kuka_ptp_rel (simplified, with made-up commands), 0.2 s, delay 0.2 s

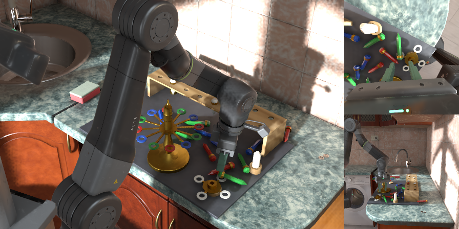R joints 23 33 96 7 55 52, 428 -206 91, -3 12 -99, -98 -19 0, 38. Torso joints 496. Base. Camera -538 -454 996, 74 30 -60, 38 -92 0

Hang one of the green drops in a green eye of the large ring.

PTP_REL {A1 0.09, A2 0.24, A3 -0.14, A4 0.15, A5 0.12, A6 -0.12}
